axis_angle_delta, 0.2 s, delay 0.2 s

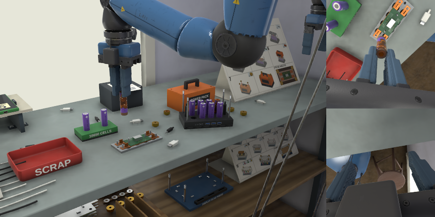R 351 -443 189, 0 0 -100, 0 -100 0, 94. L 436 304 156, 0 -1 -100, -90 -45 0, 17. Base. Camera -273 706 417, 75 -56 -36, -60 -80 0

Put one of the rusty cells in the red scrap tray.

right position: 0.0 0.0 0.0
left position: 0.7 10.6 -1.3; rotation: 0.15 -0.03 0.99 4.8; gripper: 1.2
base: 0.0 0.0 0.0
